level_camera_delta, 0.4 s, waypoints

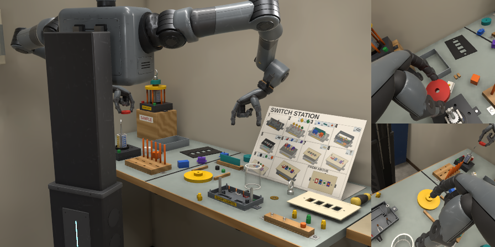R 224 338 1552, -8 95 -31, -91 5 42, 53, tips 17 -1 124, 28 94 125, 6 44 75, -13 40 66. L -290 363 1963, 15 95 -28, -80 -5 -59, 24, tips 17 -20 123, 26 -75 125, 6 -45 64, -14 -43 57. Base. Camera 581, 0 21 98, 100 1 0

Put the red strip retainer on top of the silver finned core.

R500500500t500500500i500500500m500500500r500500500 L496503496500500500484t501490498i499510498m500500500r500501501 B500500500
